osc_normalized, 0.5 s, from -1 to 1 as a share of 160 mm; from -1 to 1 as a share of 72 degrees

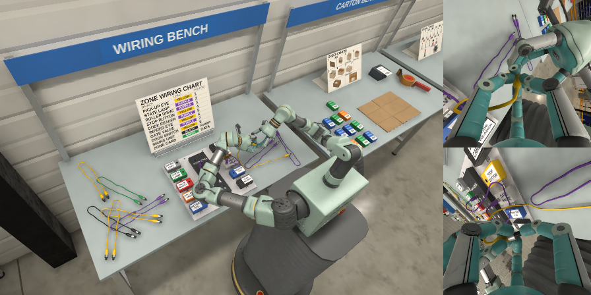R 477 -52 148, 0 64 -77, -87 -38 -32, 14, tips 0 -15 132, 12 7 132, -14 8 131. L 479 -31 173, -6 -80 -60, 1 -60 80, 9, tips 0 12 146, 10 -6 147, -11 -6 146. Base. Camera -163 764 1332, 48 -42 -77, -58 -81 9

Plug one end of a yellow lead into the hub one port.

[0.000, 0.000, 0.000, 0.000, 0.000, 0.000, 0.62, 0.000, -0.076, 0.014, 0.055, 0.027, 0.006, -0.065, 0.053, 0.028, 0.000, 0.000, 0.000, 0.000, 0.000, 0.000, 1.00, 0.000, 0.000, 0.000, 0.000, 0.000, 0.000, 0.000, 0.000, 0.000, 0.000, 0.000, 0.000]
